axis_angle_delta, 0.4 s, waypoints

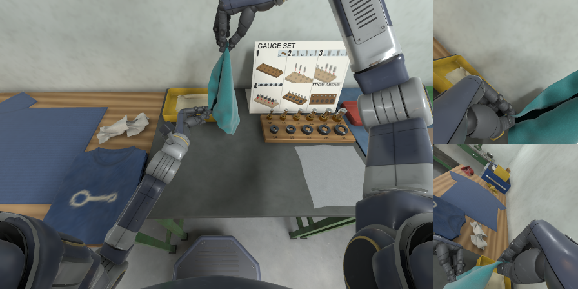R 538 -18 388, 5 30 -95, 17 94 30, 0, tips 12 39 125, 17 49 125, 4 48 126, -13 47 122, -28 49 109. L 521 33 190, 57 -82 -9, -82 -57 0, 0, tips 16 -43 125, 23 -52 126, 4 -49 125, -12 -47 122, -28 -49 110. Base. Head 0 54. Camera 106 0 582, 58 0 -81, 0 -100 0

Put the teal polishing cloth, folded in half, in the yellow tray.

right position: -0.1 -0.4 -0.2; rotation: 0.71 -0.70 0.07 0.3; thumb: 0.5 2.4 -1.0; index: 0.2 -1.3 -0.5; middle: 0.1 -0.7 -0.3; ring: 0.0 0.0 0.0; little: 0.0 0.0 0.0
left position: 0.0 0.7 0.1; rotation: 0.92 0.25 -0.30 3.4; thumb: 0.2 -2.1 -0.9; index: -0.3 1.3 -0.5; middle: 0.0 0.6 -0.3; ring: 0.0 0.0 0.0; little: 0.0 0.0 0.0
